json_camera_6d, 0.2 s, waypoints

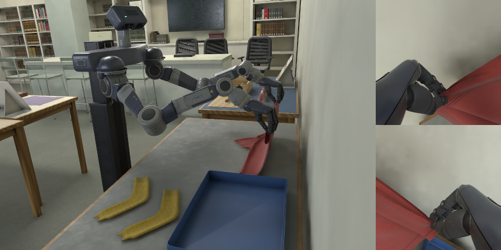R 314 16 1122, 34 92 21, 88 -23 -41, 0, tips 14 37 125, 22 50 126, 4 51 126, -12 47 122, -27 49 110. L 457 -123 1496, 34 92 21, -88 23 41, 1, tips 16 -36 125, 22 -52 126, 6 -51 126, -13 -48 122, -28 -49 109. Base. Camera 599, -5 -94 -32
{"right": {"position": [0.314, 0.016, 1.122], "rotation": [0.324, -0.320, 0.890, 0.884, -0.233, -0.406], "gripper": 0.000, "thumb": [0.014, 0.037, 0.125], "index": [0.022, 0.050, 0.126], "middle": [0.004, 0.051, 0.126], "ring": [-0.012, 0.047, 0.122], "little": [-0.027, 0.049, 0.110]}, "left": {"position": [0.457, -0.123, 1.496], "rotation": [-0.328, 0.320, -0.889, -0.882, 0.232, 0.410], "gripper": 0.001, "thumb": [0.016, -0.036, 0.125], "index": [0.022, -0.052, 0.126], "middle": [0.006, -0.051, 0.126], "ring": [-0.013, -0.048, 0.122], "little": [-0.028, -0.049, 0.109]}, "base": [0.000, 0.000, 0.000]}

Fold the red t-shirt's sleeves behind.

{"right": {"position": [0.316, 0.019, 1.122], "rotation": [0.325, -0.319, 0.890, 0.883, -0.235, -0.407], "gripper": 0.000, "thumb": [0.019, 0.073, 0.106], "index": [0.019, 0.030, 0.116], "middle": [0.005, 0.040, 0.120], "ring": [-0.012, 0.047, 0.122], "little": [-0.027, 0.049, 0.110]}, "left": {"position": [0.460, -0.121, 1.497], "rotation": [-0.328, 0.320, -0.889, -0.882, 0.235, 0.409], "gripper": 0.000, "thumb": [0.020, -0.073, 0.107], "index": [0.019, -0.030, 0.117], "middle": [0.005, -0.040, 0.120], "ring": [-0.012, -0.047, 0.122], "little": [-0.028, -0.049, 0.109]}, "base": [0.000, 0.000, 0.000]}
